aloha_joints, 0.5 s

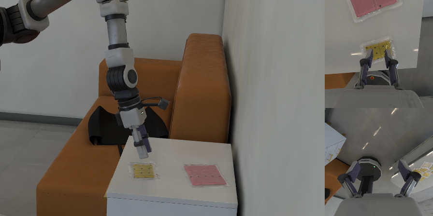R joints 126 0 67 0 -58 0, 680 -248 192, 0 0 -100, 0 -100 0, 96. L joints 128 15 108 93 18 -71, 575 375 67, 26 22 -94, 62 -79 -1, 32. Torso joints 518. Camera 1651 -519 643, -71 63 -30, 65 76 6
[2.229, 0.257, 1.879, 1.615, 0.310, -1.234, 0.33, 2.192, 0.000, 1.173, -0.002, -1.015, 0.002, 1.00, 0.518]

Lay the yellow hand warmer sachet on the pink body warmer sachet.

[2.196, 0.234, 1.850, 1.538, 0.303, -1.111, 0.33, 2.191, 0.000, 1.171, -0.001, -1.017, 0.001, 1.00, 0.518]
